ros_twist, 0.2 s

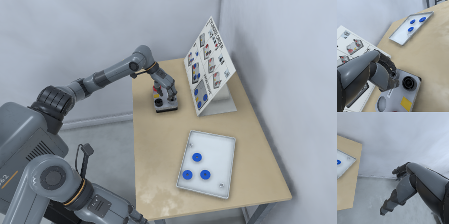R 505 -3 309, 0 0 -100, 100 0 0, 96, tips 17 -13 122, 29 106 123, 6 107 125, -18 107 121. L 304 574 84, 0 0 -100, -100 4 0, 27, tips 16 -25 123, 26 -69 124, 6 -69 125, -13 -40 66. Base. Camera 725 -72 915, -34 53 -78, 89 45 -9

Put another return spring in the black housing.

right_twist: {linear: {x: 0.000, y: 0.000, z: 0.000}, angular: {x: 0.00, y: 0.00, z: 0.00}}
right_gripper: {position: 0.096}
right_thumb: {thumb_x: 0.000, thumb_y: 0.000, thumb_z: 0.000}
right_index: {index_x: 0.000, index_y: 0.000, index_z: 0.000}
right_middle: {middle_x: 0.000, middle_y: 0.000, middle_z: 0.000}
right_ring: {ring_x: 0.000, ring_y: 0.000, ring_z: 0.000}
left_twist: {linear: {x: 0.194, y: -0.143, z: -0.001}, angular: {x: -0.01, y: -0.02, z: -0.46}}
left_gripper: {position: 0.028}
left_thumb: {thumb_x: 0.000, thumb_y: 0.000, thumb_z: 0.000}
left_index: {index_x: 0.000, index_y: 0.000, index_z: 0.000}
left_middle: {middle_x: 0.000, middle_y: 0.000, middle_z: 0.000}
left_ring: {ring_x: 0.001, ring_y: 0.001, ring_z: 0.006}
cmd_vel: {linear: {x: 0.000, y: 0.000}, angular: {z: 0.00}}
